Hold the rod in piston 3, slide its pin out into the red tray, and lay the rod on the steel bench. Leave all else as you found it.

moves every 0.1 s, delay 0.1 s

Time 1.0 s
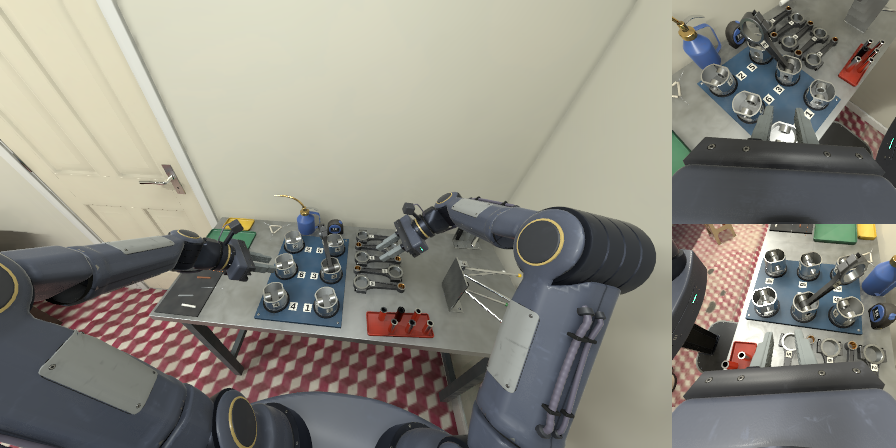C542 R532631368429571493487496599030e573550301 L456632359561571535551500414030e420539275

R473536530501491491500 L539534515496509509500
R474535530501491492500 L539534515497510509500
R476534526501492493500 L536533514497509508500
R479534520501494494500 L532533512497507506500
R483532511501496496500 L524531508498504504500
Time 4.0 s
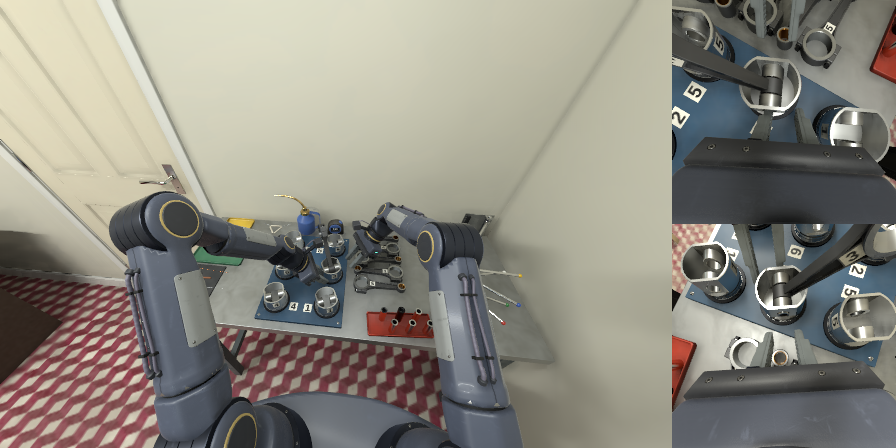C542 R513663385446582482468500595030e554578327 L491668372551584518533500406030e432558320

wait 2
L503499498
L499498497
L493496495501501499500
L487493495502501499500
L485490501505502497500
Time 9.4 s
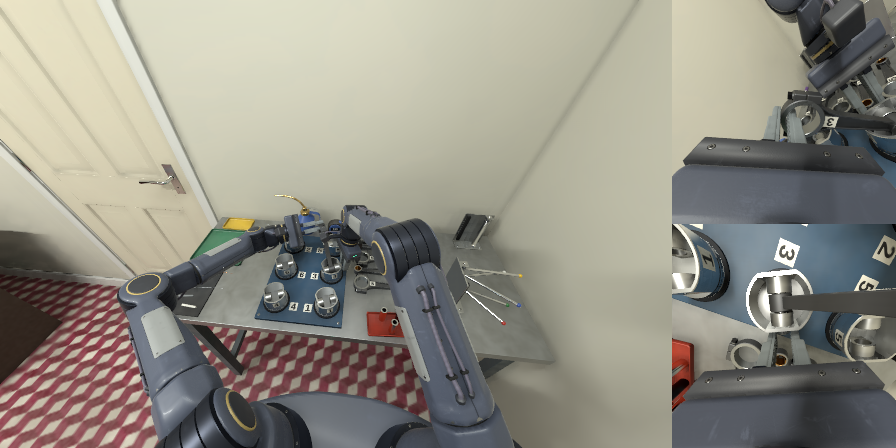C542 R509666383488599496468500595019e530570318 L490635406595500532522573436009e394616323

R510499502
R507499501500500500510 L500497499
R504499500500499500509
hold
hold
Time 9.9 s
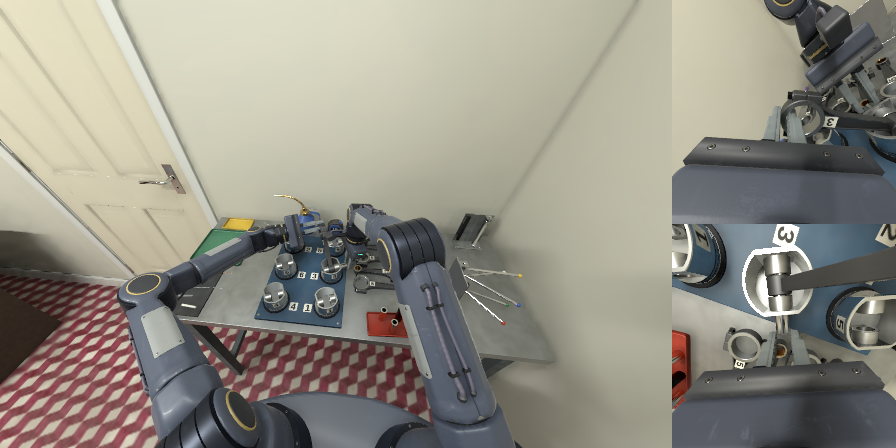C542 R513666385488599496467500595025e532570319 L490635406595500532522573436009e394616323

L501497499
R501500499498501506500 L502494496502500501500
R500500498496501512500 L503491492506500502500
R500500498495500516500 L505487487511500503500
R497499498495500518500 L507484481516500504500
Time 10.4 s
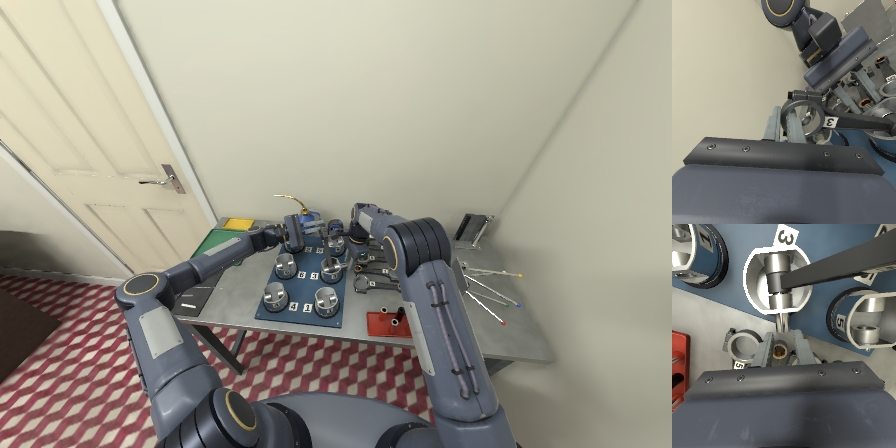C542 R513666385480598493468500595028e536571321 L490634405595501532520576439009e393615322

R496500498494500518500 L507483478518500505500
R495500497494500518500 L508483477518500506500
R495500496494500518500 L508485476517500505500
R495499496494500519500 L509487475518500505500
R494500496494500519500 L509488474518500505500
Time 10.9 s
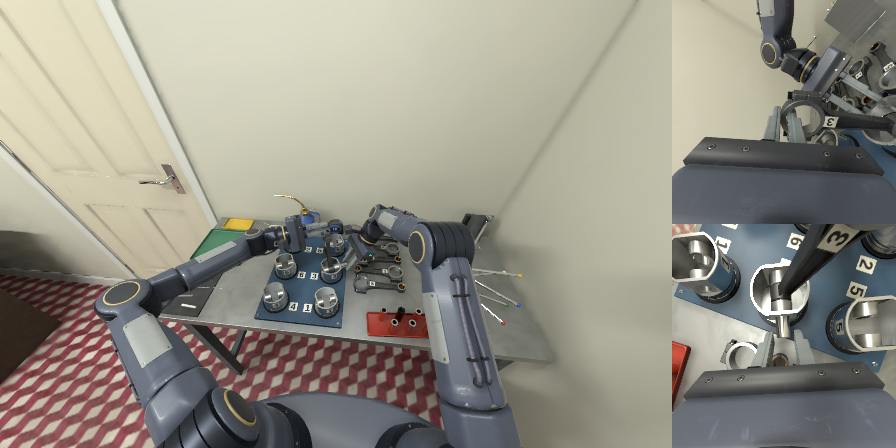C542 R510666384450585483468500595028e550577326 L494627394595501532511593465009e388614316

R494500497494500519500 L509490474518500505500
R494500497493500518500 L509492476516500505500
R494500496494500518500 L507493480514501504500
R495499497495500516500 L505494485510501502500
R497499497496500513500 L504495489507500501500
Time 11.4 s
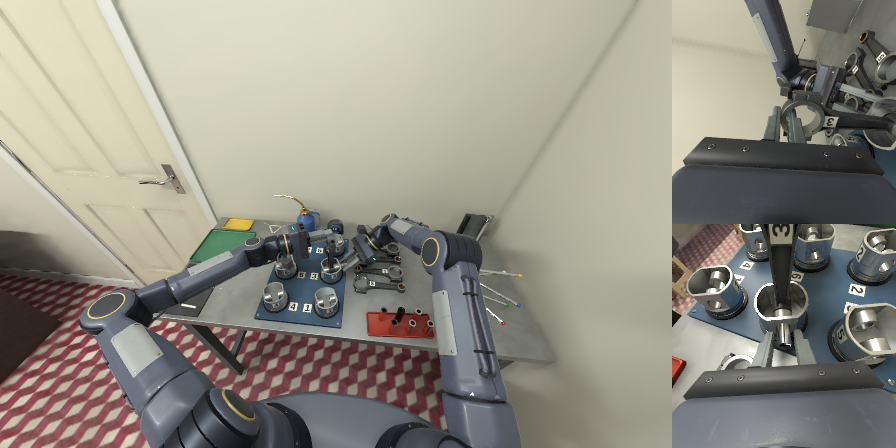C542 R506667382423559474468500595028e562592332 L498624382595501532500600496009e384617310

R499499498497500508500
hold
L501495498
R500499498
R500499498501500500472
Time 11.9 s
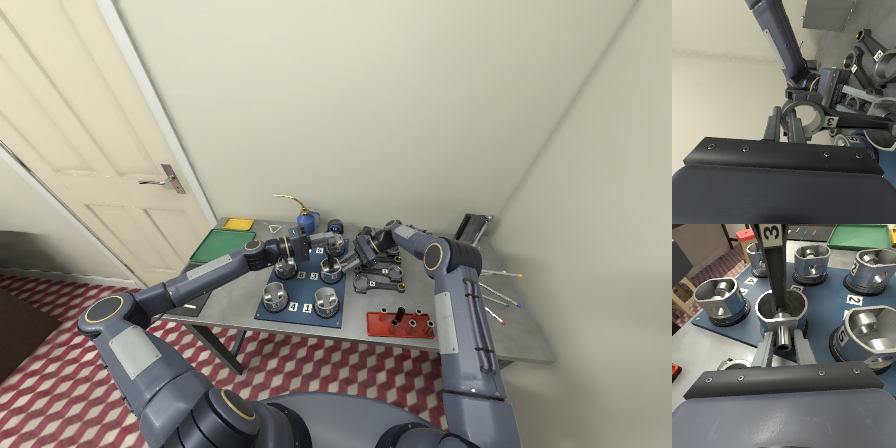C542 R506667382418550472468500595028e564596332 L499624380594501533499600499009e383617310

hold
R501499498500500500500
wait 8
R501500498
hold
hold
L501496498
R502500498 L501497498
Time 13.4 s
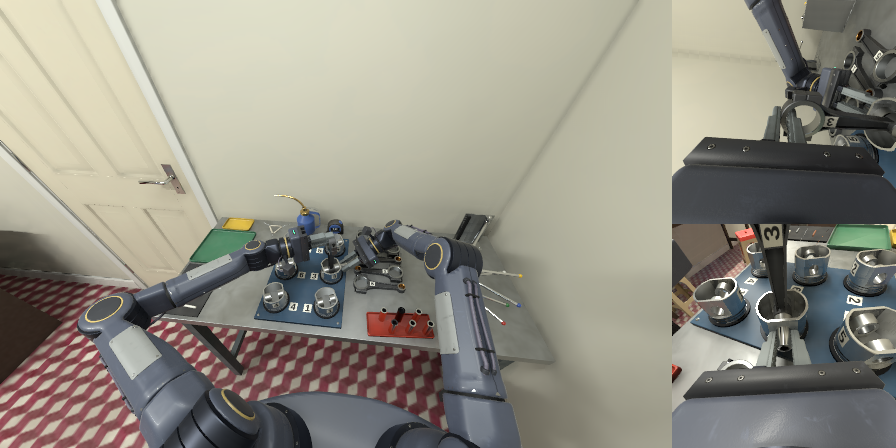C542 R506667382418550472468500595019e564595332 L499624380595501533499600499009e383617310

R504500498
R507500500
R512500501
R515500502
R516500503 L500500499
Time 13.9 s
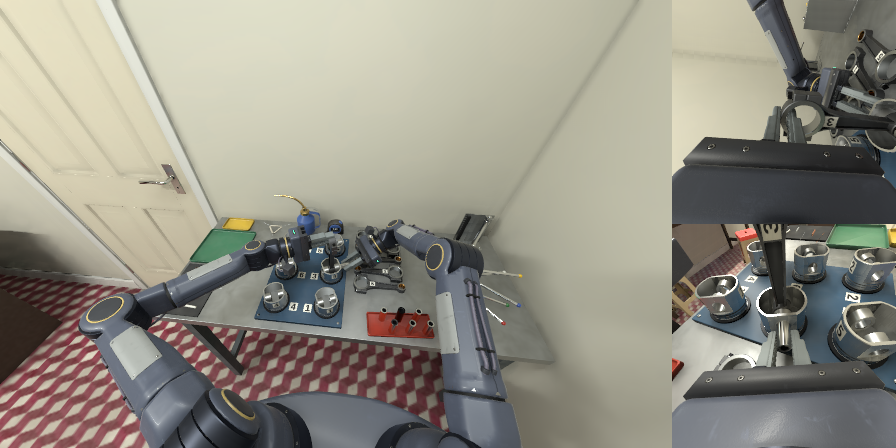C542 R509667383418550472468500595019e565596332 L499623380595500532500600500009e384618310

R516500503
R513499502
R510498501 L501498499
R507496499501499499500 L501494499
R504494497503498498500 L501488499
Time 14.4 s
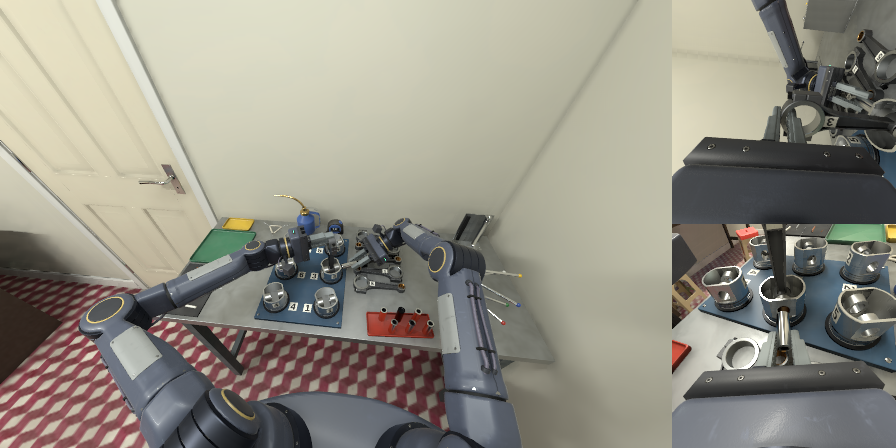C542 R515667385419551472467500594019e567599333 L499623380595500533500600500009e383618310

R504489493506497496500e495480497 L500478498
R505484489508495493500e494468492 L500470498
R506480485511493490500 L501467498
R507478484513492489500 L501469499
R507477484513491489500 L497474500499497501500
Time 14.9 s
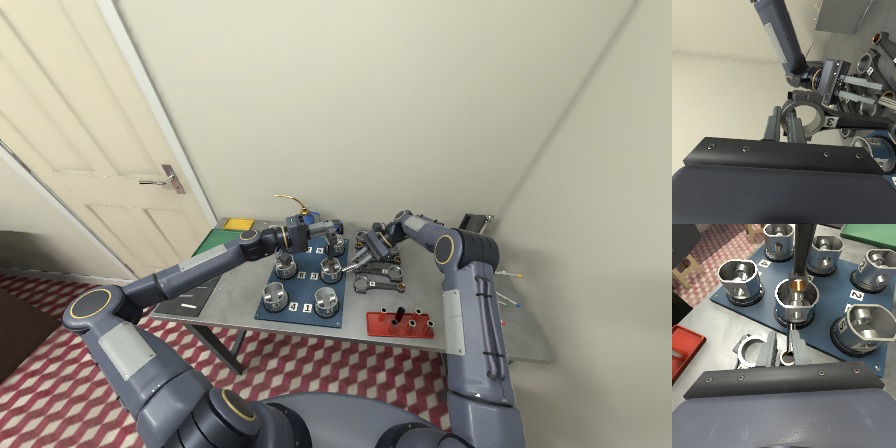C542 R518659380429566474457490590009e565581327 L499610380595500532500600499009e384607310

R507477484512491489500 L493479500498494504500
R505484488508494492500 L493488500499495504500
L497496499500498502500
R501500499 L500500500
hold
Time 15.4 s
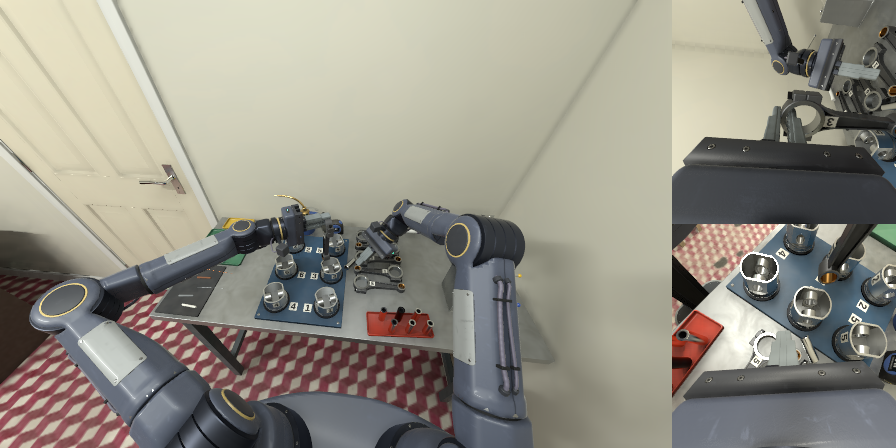C542 R520653375440576476448485584000e563569321 L496605380592506538495600497009e383597306

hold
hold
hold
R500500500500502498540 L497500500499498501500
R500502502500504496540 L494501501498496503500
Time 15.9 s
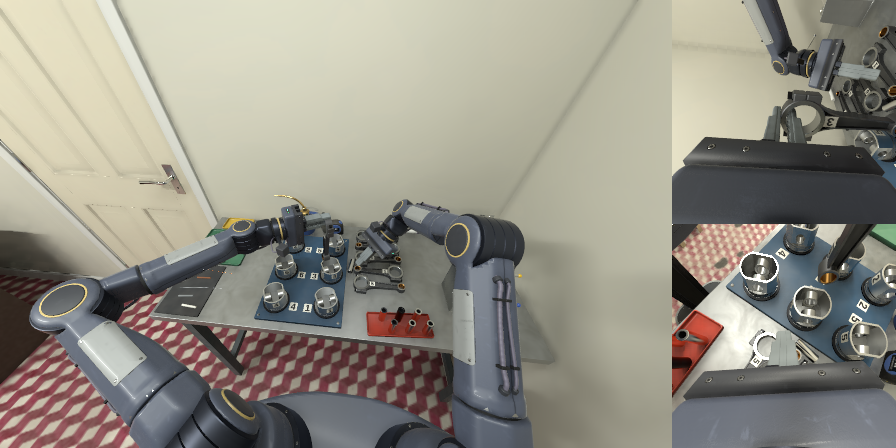C542 R520653375440577477449486585000e563569321 L496605380592506539495600497009e383596306

R498504504501507493540 L488503502496492506500
R497505506500510490540 L483504504495489507500
R497506508500512488540 L480505504494487508500
R498507509500513487540 L479505505493487509500
R498507508501513487529 L479505504493487510500
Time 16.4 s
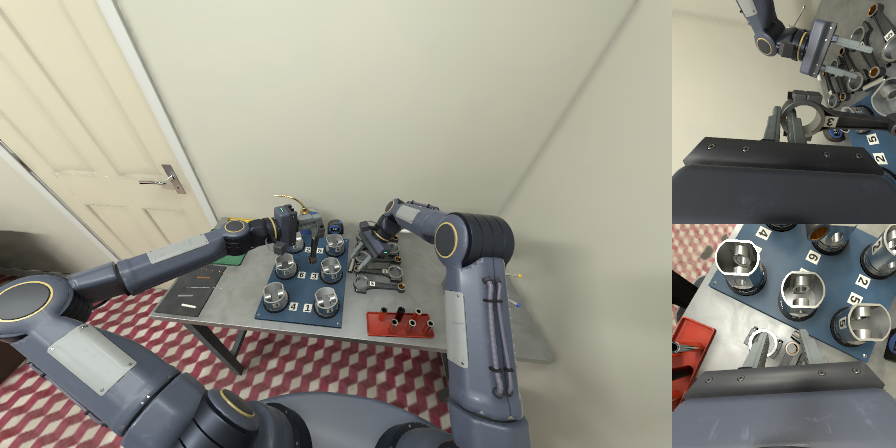C542 R518656379450586486461493592051e557567320 L488608383582521553484598486009e384583299

R497506508501512487500 L479506504493487510500
R497507508500512487500 L478506504493487510500
R498507508500513487500 L478506504493487509500
R498506508501513487500 L476506505493486509500
R498506507501513487500 L474507505492487509500
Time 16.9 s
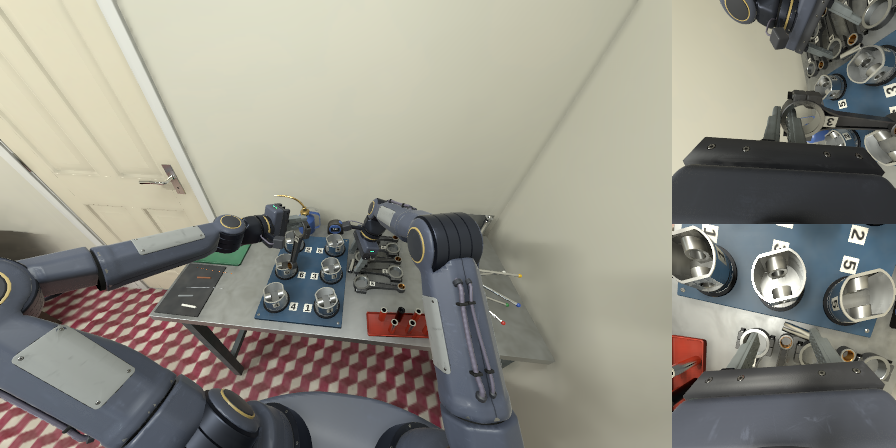C542 R517660384470595495484500599073e544566319 L476612386562542566473591468009e396559288

R498506507500513487500 L470508506491487508500
R498506507500513488500 L468508507491486507500
R498506507500512488500 L465509508490486507500
R499505506500511488500 L464509507490486506500
R499503504501509491500 L461511506489486506500
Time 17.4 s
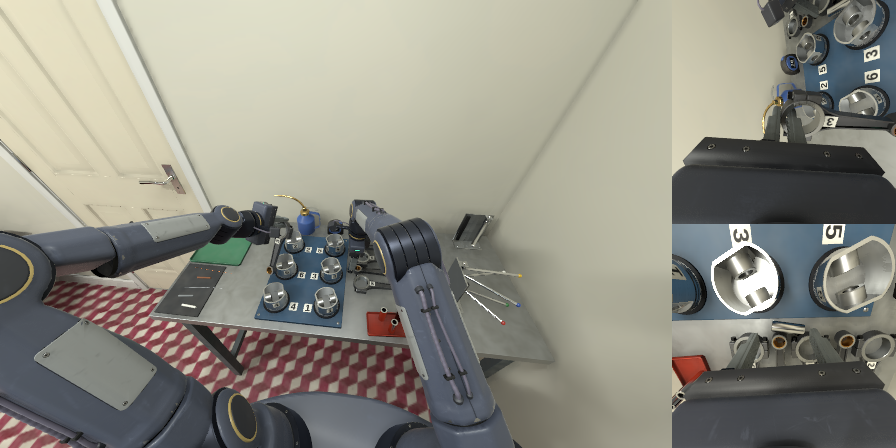C542 R515664389495600500509501600073e527572318 L456619391536562570473578444009e417543284

R499502502501505495500 L460512505489486505500
R501501500500502497500 L458513505489486504500
R501500499500501499500 L458514505489486504500
L459513504489487504500
L464511502490488503500
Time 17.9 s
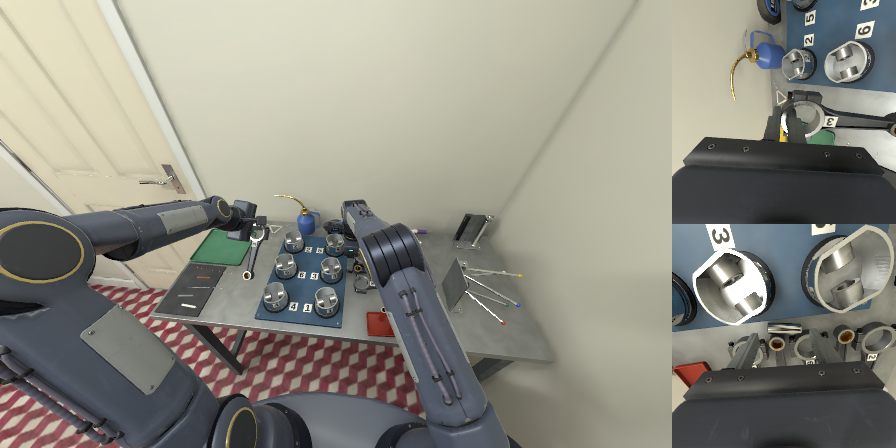C542 R515665389500600500515500599073e524573318 L434626394514578561484563424009e424542290

L472508501492491502500
L482505501495494501500
L492501500498497501500
hold
hold
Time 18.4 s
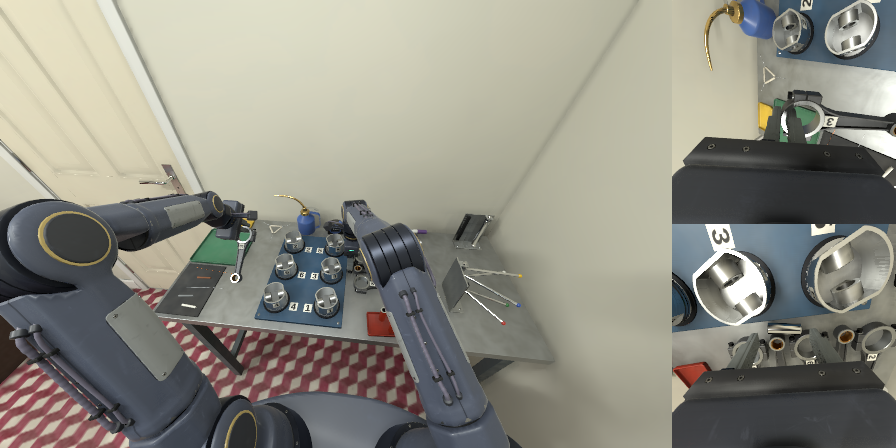C542 R515665389500600500515500599073e524573318 L425629395506582556491557418009e425543293

L501498498499500500500
hold
hold
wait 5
R501501499
R501505499
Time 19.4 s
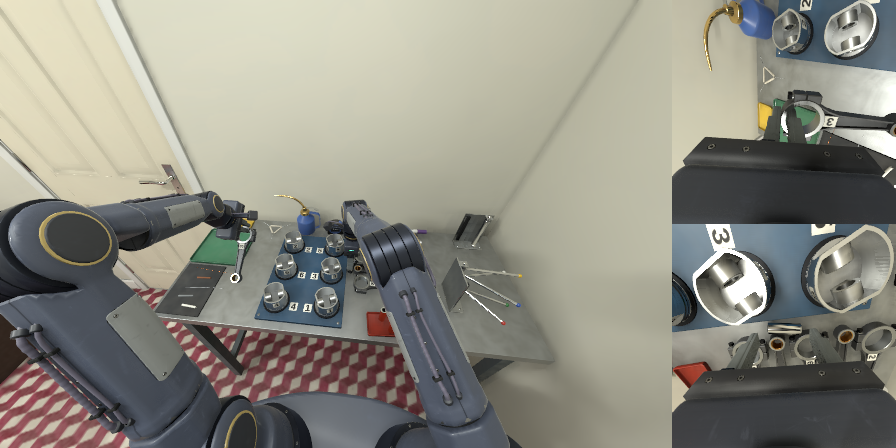C542 R515665389500600500515500599073e524573318 L425629395506583556491556418009e425543293

R501510499
R501512499 L501499499
R501512499500501500500
R501511500 L501498498
R501511499
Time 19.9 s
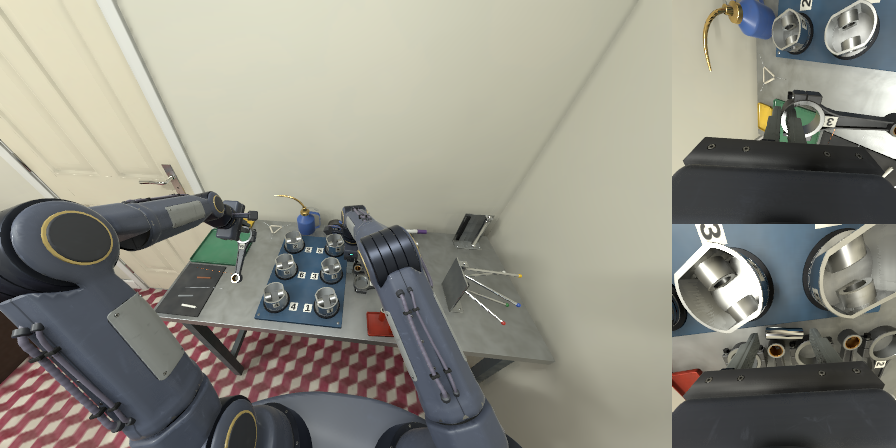C542 R515671390500600500515500599073e524576320 L425630395506583556491556418009e425543293

R501509499
R501506499
R500503499
R500501499
hold
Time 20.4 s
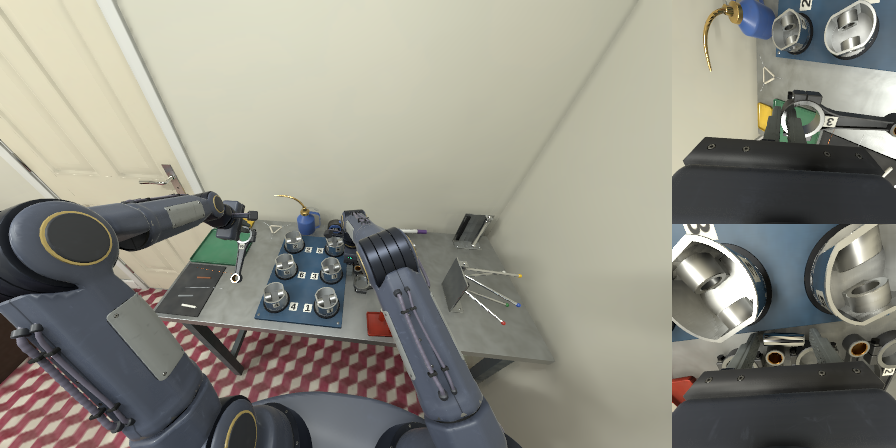C542 R515675390500600500515500599073e524578321 L426630395506583556491556418009e425543293

hold
R501499499500500500460
R501499499500500500460
R501499499500500500460
R501499498500500500460
R501499498500500500460
R501499499500500500490
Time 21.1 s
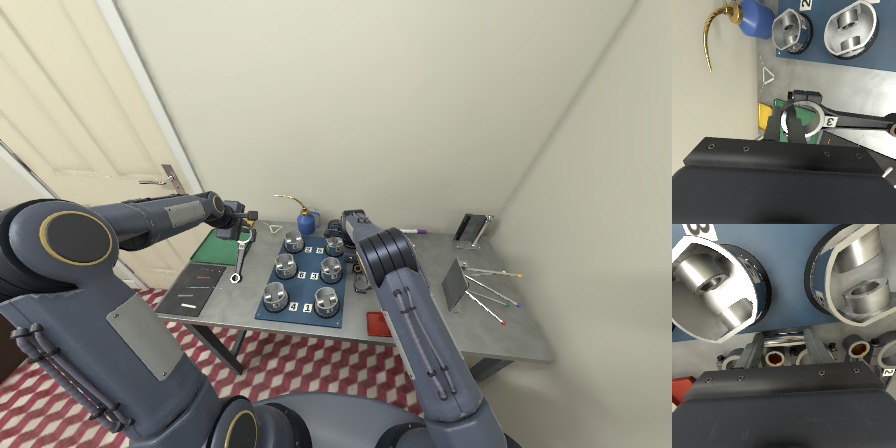C542 R515675390500600500515500599058e524578321 L426630395506583556491556418009e425543293

R501499499500500500490
R501499499500500500490
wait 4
R501496499
R501492499
R501485498
R501478496 L501498498499500501500
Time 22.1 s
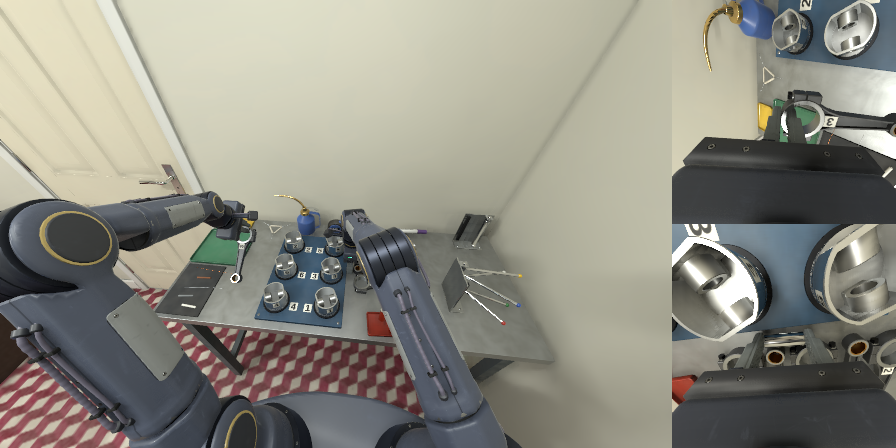C542 R515673390500600500515500599058e524578321 L426630395506583556491556418009e425543293

R503472492500499501500
R504469488 L501497499499500500500
R505466483500499500500
R505467478 L500498498
R507475472500498500500
